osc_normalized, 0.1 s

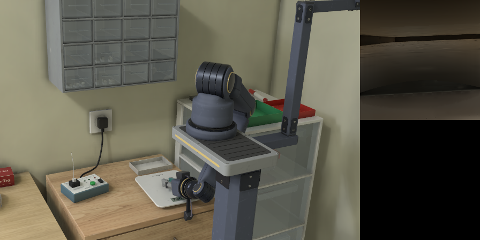R 403 -44 34, 95 0 -31, 0 100 0, 15. Camera -846 653 780, 81 -47 -34, -49 -87 5

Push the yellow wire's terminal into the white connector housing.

[0.000, 0.000, 0.000, 0.000, 0.000, 0.000, 0.85]
